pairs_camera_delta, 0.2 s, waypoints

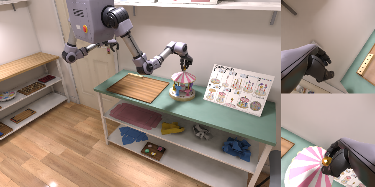R 351 -205 1521, 4 86 50, 64 -41 65, 35, tips 15 22 124, 23 72 126, 5 72 125, -11 40 65, -27 38 59. L -240 -424 1822, 21 61 77, -74 61 -28, 25, tips 15 -27 124, 22 -67 125, 5 -67 125, -11 -40 66, -27 -37 59. Base. Camera 885, -4 -85 -52

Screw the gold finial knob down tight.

R: position x=+1 y=-2 z=-1 rotation rx=+0.0 ry=-23.8 rz=-13.9 grip=+1 thumb thumb_x=+0 thumb_y=+0 thumb_z=+0 index index_x=+0 index_y=+1 index_z=+0 middle middle_x=+0 middle_y=+0 middle_z=+0 ring ring_x=+0 ring_y=+0 ring_z=+0 little little_x=+0 little_y=+0 little_z=+0 | L: position x=+0 y=+0 z=+0 rotation rx=+0.1 ry=-0.1 rz=+0.0 grip=-1 thumb thumb_x=+0 thumb_y=+1 thumb_z=+0 index index_x=+0 index_y=+0 index_z=+0 middle middle_x=+0 middle_y=-1 middle_z=+0 ring ring_x=+0 ring_y=+0 ring_z=+0 little little_x=+0 little_y=+0 little_z=+0 | base forward=+0 left=+0 turn_left=+0.0
